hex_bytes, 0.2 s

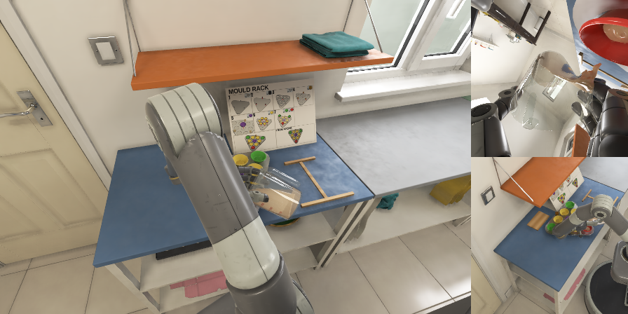R 86 531 434, 97 7 -23, 17 47 86, 106, tips 0 -64 176, 30 60 178, 0 66 178, -30 58 178. Base. Head -31 42. Camera 1419, 0 67 74, 100 0 0

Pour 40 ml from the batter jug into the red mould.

800800800800800800664800800800800800800800800800800800800800800800800800
